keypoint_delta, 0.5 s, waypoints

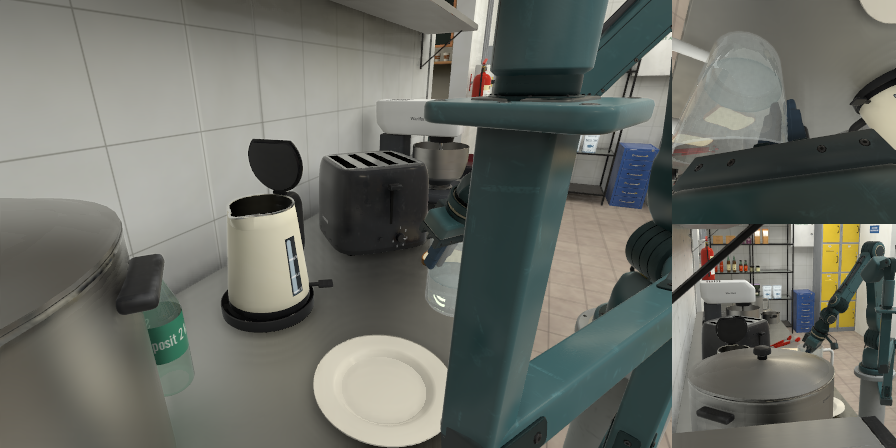R 176 306 590, -21 90 39, -89 -1 -46, 10. Camera 412, -1 37 93, 100 2 0

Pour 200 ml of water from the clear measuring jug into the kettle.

R464436492493500497511501506
